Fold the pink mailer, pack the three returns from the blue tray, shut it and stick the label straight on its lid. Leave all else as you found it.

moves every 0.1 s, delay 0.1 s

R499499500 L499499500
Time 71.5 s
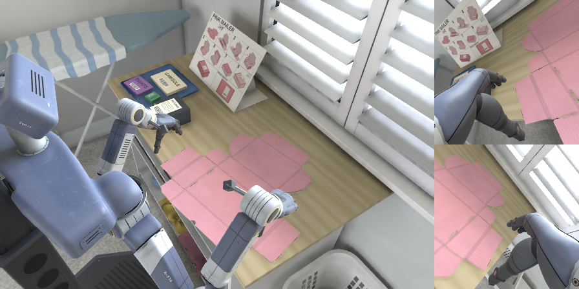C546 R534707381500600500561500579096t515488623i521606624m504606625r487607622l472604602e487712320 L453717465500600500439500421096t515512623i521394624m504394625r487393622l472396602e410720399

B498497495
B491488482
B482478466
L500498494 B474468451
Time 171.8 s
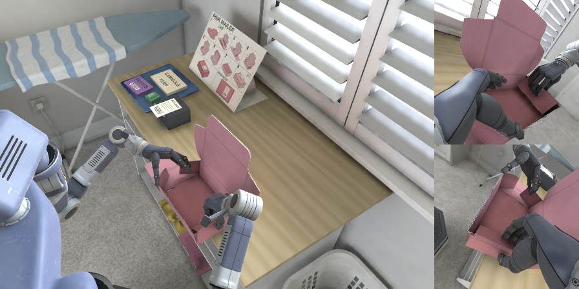C546 R494736396493600495450501586030t513526624i521570625m504571625r488571621l472571609e496720312 L459728435543541420410515459096t515510624i521396625m504396626r487396622l472398604e364746416

L498504498502498497500t500505498i500495498m500495498r500495498l500496497
Rt500503500m500496499 L498510497505498493500t500502499i500499499m500499500r500499500
L499510497505499493500t500499500i500501500l499497499
Rm500496499 L500506499503501496500t499497501i500502500r500500501l499500500
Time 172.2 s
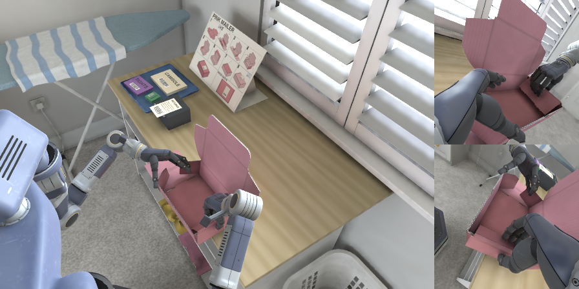C546 R494736395493600495450501586030t513525624i521570625m504570625r488571621l472571609e496719312 L458730434548542423413523457096t518516622i521395624m504392625r487392621l473397603e367748407

Rm500496499 L501503502501502498500t497494502i500501501m500501500r500508501l499504502
L502503503501502499500t497488504i500504501m500503500
Rt500504499 L502502502501502499500t497480505i500508502m500505501
Lt497476504i500510503m500506501
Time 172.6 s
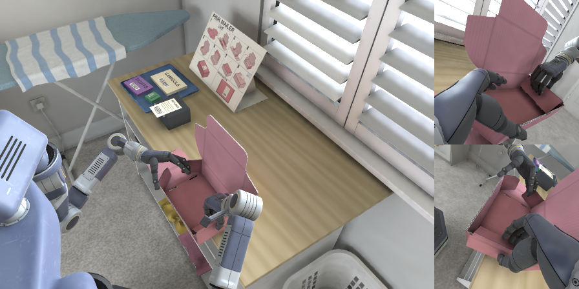C546 R494736395493600495450501587029t513525624i521570625m504568624r488571621l472571609e496719312 L459732435548542423412526460096t519509624i521400626m504394625r487399622l472400604e366748410

Lt496506498i500494498m500501500r500496500l500497499
hold
Rm501499499 Lt498517496
Lt500505499m500499500
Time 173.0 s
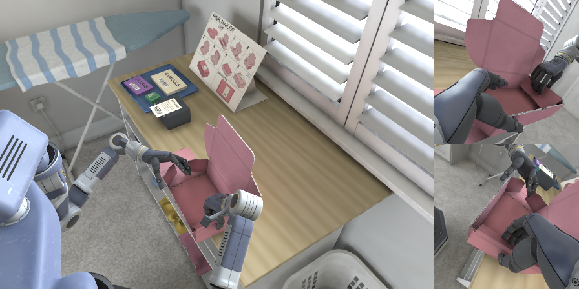C546 R494736395493600495450501587028t513526624i521570625m504568624r488571621l472571609e496720312 L459732435547542422412527461094t515508624i521401626m504397625r487396622l472397603e366748410

L499499500m500499500
Rm500499500 L498499500
Le497499502
Rt499503499
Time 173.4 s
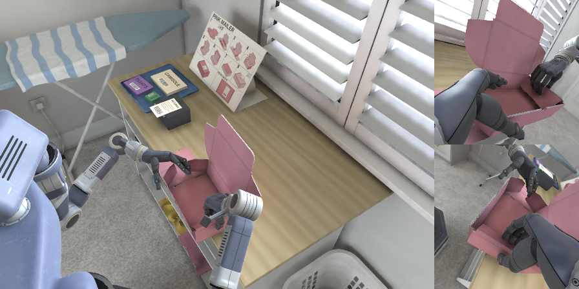C546 R494736395493600495450501587028t513526624i521570625m504569624r488571621l472571609e496720312 L459732436547542422412527461096t515510624i521400626m504396625r487396622l472397603e366748410

hold
Rm499500501
L500499499500500499500t500503499i501493498m500497500r500497499l500498499
L500495500500501496500
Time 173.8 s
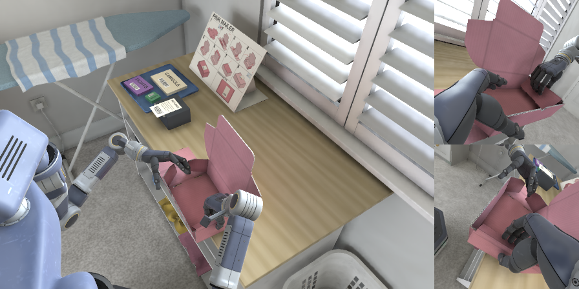C546 R494736395493600495450501587028t513527624i521570625m504569625r488571621l472571609e496720312 L459732436548541422412527461096t515511623i521399626m504395625r487395622l472397603e366747410

Rt500503500 L500492501500502494500i500494498m500497499r500497499l500497498
L501493502499503493500t500503498i500496498m500497498r500496499l500497498
Rt500502500 L502495502499502493500t500505497i500495497m500495497r500495498l500496497
L502497501499501496500t500505497i500494496r500496497l500496497
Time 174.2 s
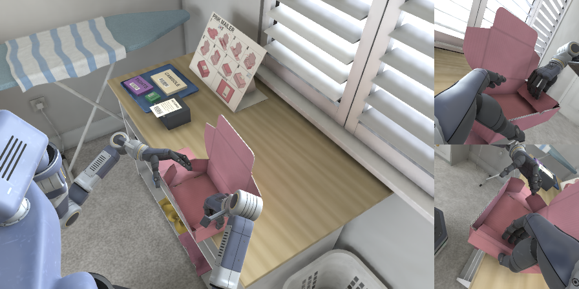C546 R494736395493600495450501587028t513527624i521570625m503570625r488571621l472571609e496720312 L459729436549536420414536464096t515515621i521394624m504390623r487390620l472394601e366747412

Rm501499500 L502499500499501498500t500504498i500491496m500497498r500497498l500496497
L503500500499501499500t500504498i500493496m500496498r500496497l500496497
Rm501499499 L505500500499501500500t500504498i500490494m500494497r500494496l499491493
L505500501499500500500t500505497i500491494m500495497l499492494
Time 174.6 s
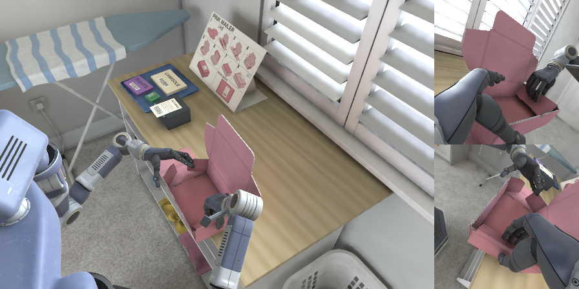C546 R494736395493600495450501587028t513527624i521570625m504570625r488571621l472571609e496719312 L461729437548534419414536464096t515520618i521388622m504385620r487384616l473391599e366747415

Rt500501500m500499499 L505500501498500500500t500502499i500496497m500498499r500498499l499496497
L505499500t500505497i501492494m500497497r500496498l500496496
L506499500499501500500t500502498i501494495m500498498r500498499l500497497
L506500500499501500500t499506496i500493494m500495496r500495496l499494494
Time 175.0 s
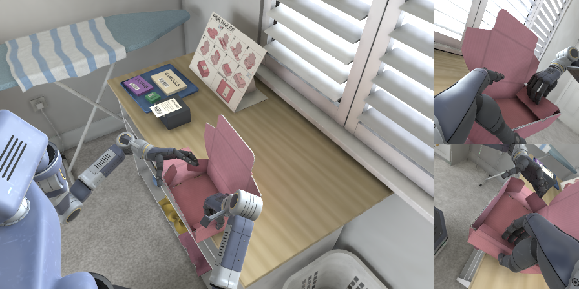C546 R494736395493600495450501587029t513526624i521570625m504570624r488571621l472571609e496719312 L464728437547532418414535464096t515525616i521381618m504381617r487380614l472385594e367746417

L505500500499500500500t499501499i500498497m500499499r500499499l499498498
Rt500502499 L505500500498500500500t500506495i500495495m500494496r500495495l499495495
Rm499499500 L505500500t500505496l499497497
L505500499499501500500t500506493i500494495m500494495r500494495l499495495
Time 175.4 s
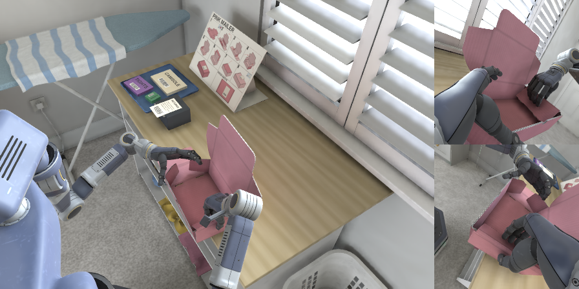C546 R494736395493600495450501587029t512525624i521570625m504569624r488571621l472571609e496719312 L466729438547530417413534464096t515533610i521376612m504375613r487375609l471379588e367745419

L504501499499501500500t499504494i500495496m500496496r501495497l499497496
L503502500498500501500
Rt501504499m500500501 L502503500498500502500t500499500i500502501m501501500r500504503l501503503
L501504500498500502500t500495505i500505504m501503502r500508506l502506507
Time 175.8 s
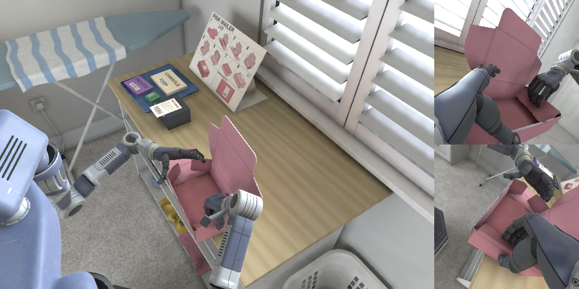C546 R494736395493600495450501587030t512525624i521570625m503569624r488571621l472571609e496719312 L467729438545529416412532464096t515537605i521372609m504371610r488372607l470377585e368745421

Rm501500501 L500505500498500502500i500505503m500503502
L499504501t499495504
Rt501504500m501499500 Lt499496503i500502501m500501501r500502501
L498499501m500501501r500501501l500501501
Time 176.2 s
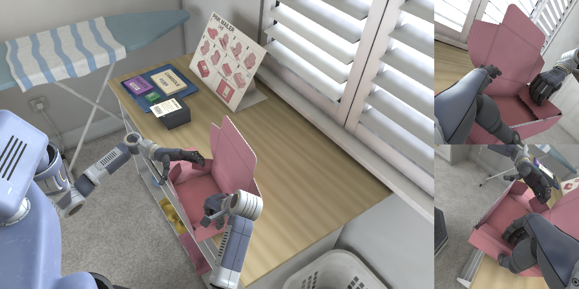C546 R494736395493600495450501587030t513525624i521570625m504570625r488571621l472571609e496720312 L467731439544528415412529464096t515532609i521377612m504374612r488379612l472382592e368745421

Rt501505500m500499499 L498500501501501499500t500498502m500501501
L498500501t500498502i500501501m500502501r500501501l500501501
L498500501t500498501i500501501l500501501
L498499502t500498501i500502501m500501501r500502501l500501501
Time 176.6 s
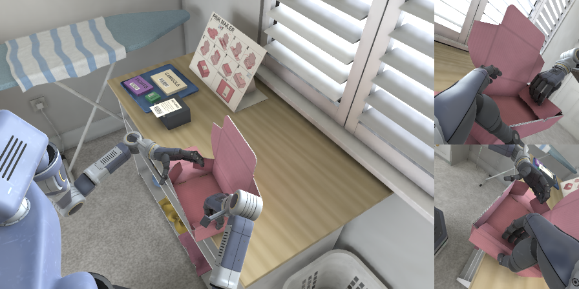C546 R494736395493600495450501587029t513526624i521570625m504570625r488571621l472571609e496719312 L467731439544529415411530465096t515530612i521379613m504376613r488380613l472383593e368744422

Rt500504499 L498499502t500497501i500502501m500501501l500501501
Lt500498502
Lt500498502i500501501m500501501
Rt500503499i499499500m500498500 Lt500497502i500501501
Lt500496502i500502502m500502501r500501501l500501501
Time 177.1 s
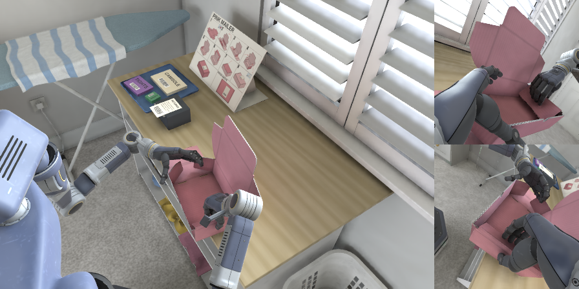C546 R494736395493600495450501587029t513527624i521571625m504570625r488571621l472571609e496719312 L466731440544529415411530465096t515527614i521381615m504377614r488381614l472384594e368744422

Ri500498499m500498499 Lt500505497i500498499m500500501r500499500
Lt500501500i500502502m500504503r500502502l500502502
Rm500498499 Lt500498502i500503503m500504504
Rt499503499 Lt500497502m500505504
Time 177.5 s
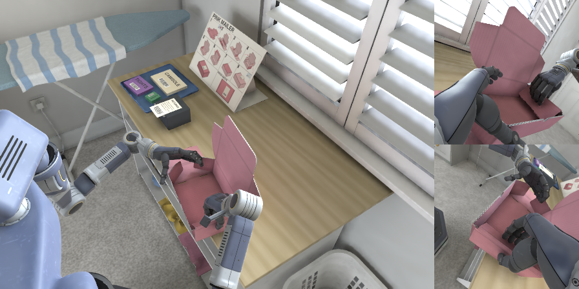C546 R494736395493600495450501587028t513526624i521570625m504570624r488571621l472571609e496720312 L466731440544529415411530465096t515528614i521381616m504380617r488382615l472386595e368744422

Ri500499500 Lt500498501
Lt500498501i500501501
L500499499500501499500t500493504i500504502m500502501
L501497500501502498500t500496502i500502500m500500499r500498499l500498499
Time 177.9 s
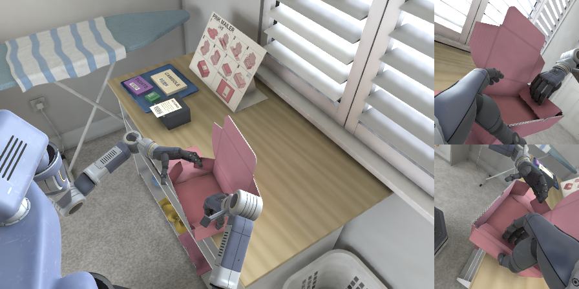C546 R494736395493600495450501587028t513526624i521570625m504570624r488571621l472571609e496720312 L466731440544529415411530465096t515523617i521384619m504384620r488383616l472387596e368744423

Ri500499501 L502493501502502497500t499500500i500499499m500499499e500495511
L505494501502502497500t499510494i500488491m500489492r500492494l499493493
L507498500500503499500t499511493i500493495m500495497r500497497l499497498
L509499499499503501500t500509493i500491493m500492493r500492493l498492492
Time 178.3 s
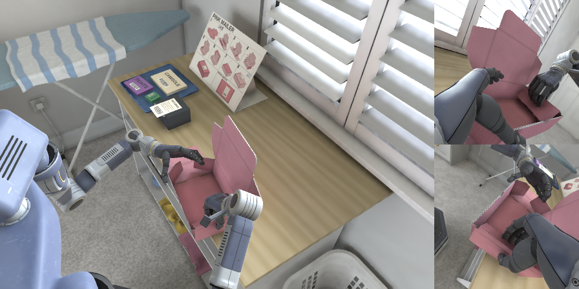C546 R494736395493600495450501587028t513526624i521570626m504569624r488571621l472571609e496719312 L468729441542529414412534469096t515527615i521380614m504378615r488378612l472384593e369742427

L511500498500502502500t499508491i500492494m500492494r500492493
Ri500499499 L508500498500501501500t500506492m500493494l499494494
Rt499503500m500501501 Lt500504493r500496497l499496495
L500499498i500499499
